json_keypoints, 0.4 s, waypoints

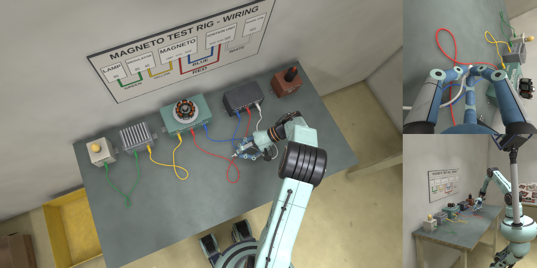R 387 -148 898, 2 79 -61, 88 28 39, 7, tips 0 -13 146, 7 4 144, -11 7 146. Base. Camera 180 115 2003, 29 -13 -95, -38 -93 1
{"arm": {"points": [384.3, -243.5, 971.4, 375.0, -152.1, 893.0, 398.8, -144.6, 903.7], "thumb": [0.0, -13.5, 146.2], "index": [7.4, 4.1, 144.1], "middle": [-10.6, 7.3, 146.3]}, "base": [0.0, 0.0, 0.000]}

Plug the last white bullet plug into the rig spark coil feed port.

{"arm": {"points": [371.9, -295.7, 984.7, 393.8, -207.8, 905.4, 412.2, -207.7, 913.1], "thumb": [0.0, -10.1, 144.5], "index": [7.5, 4.2, 144.1], "middle": [-8.2, 3.1, 144.4]}}
